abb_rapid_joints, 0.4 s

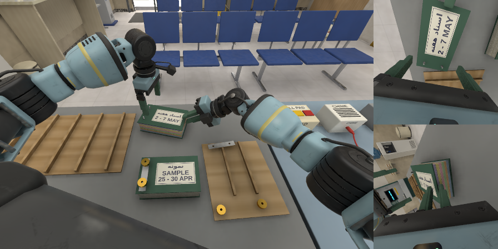R joints 99 -1 -84 46 -58 50 21, 599 154 65, -5 82 -58, 5 -57 -82, 16. L joints 105 42 -71 81 79 -99 -48, 588 293 124, 0 1 -100, -100 -8 0, 110. Torso joints 403. Base. Head 18 48. Camera 190 24 506, 64 20 -74, 31 -95 0
T_ROB_R: MoveAbsJ [99.0,-0.6,-83.6,46.2,-57.5,50.4,20.9], vmax, fine, tool0;
T_ROB_R: g_MoveTo 16.1;
T_ROB_L: MoveAbsJ [105.1,41.6,-71.3,81.2,79.2,-99.5,-48.2], vmax, fine, tool0;
T_ROB_L: g_MoveTo 110.0;
Set_torso [403.2];
Set_base [0.0,0.0,0.0];
Set_head [17.8,48.0];

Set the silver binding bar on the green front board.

T_ROB_R: MoveAbsJ [106.8,2.9,-89.0,53.5,-61.7,53.2,30.2], vmax, fine, tool0;
T_ROB_R: g_MoveTo 0.1;
Set_base [0.0,0.1,0.0];
